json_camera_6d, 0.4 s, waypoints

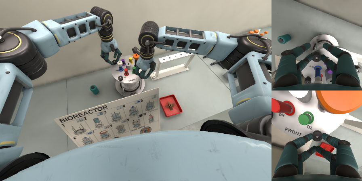R 48 -85 535, 1 48 88, 75 -58 31, 19, tips 19 -16 130, 19 19 130, -19 3 126, -19 -6 126. L -138 -186 590, 0 48 88, 80 -52 29, 31, tips 18 23 131, 19 -23 131, -19 -18 131, -19 18 131. Base. Camera 629, 0 -48 -88
{"right": {"position": [0.048, -0.085, 0.535], "rotation": [-0.661, -0.655, 0.366, 0.750, -0.582, 0.314], "gripper": 0.019, "thumb": [0.019, -0.016, 0.130], "index": [0.019, 0.019, 0.130], "middle": [-0.019, 0.003, 0.126], "ring": [-0.019, -0.006, 0.126]}, "left": {"position": [-0.138, -0.186, 0.590], "rotation": [-0.598, -0.704, 0.382, 0.801, -0.524, 0.289], "gripper": 0.031, "thumb": [0.018, 0.023, 0.131], "index": [0.019, -0.023, 0.131], "middle": [-0.019, -0.018, 0.131], "ring": [-0.019, 0.018, 0.131]}, "base": [0.000, 0.000, 0.000]}

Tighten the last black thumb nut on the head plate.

{"right": {"position": [0.048, -0.086, 0.535], "rotation": [-0.646, -0.666, 0.373, 0.763, -0.568, 0.308], "gripper": 0.019, "thumb": [0.018, -0.018, 0.130], "index": [0.019, 0.021, 0.130], "middle": [-0.019, 0.006, 0.126], "ring": [-0.019, -0.008, 0.126]}, "left": {"position": [-0.137, -0.186, 0.589], "rotation": [-0.580, -0.716, 0.388, 0.815, -0.508, 0.280], "gripper": 0.033, "thumb": [0.018, 0.026, 0.131], "index": [0.019, -0.026, 0.131], "middle": [-0.019, -0.020, 0.131], "ring": [-0.019, 0.020, 0.131]}, "base": [0.000, 0.000, 0.000]}
